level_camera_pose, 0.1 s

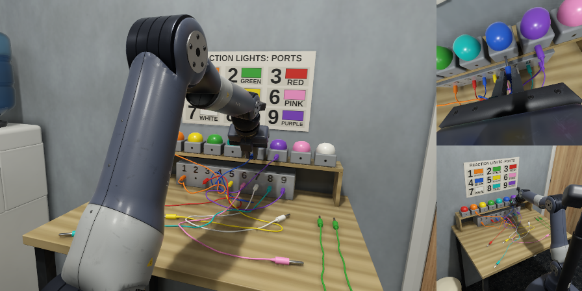R 112 200 877, 21 72 66, 95 0 -30, 13. Base. Camera 1175, 1 20 98, 100 -3 0
R528550469521572566595500470013 B500500500

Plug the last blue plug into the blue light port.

R529550473521572566595500470000
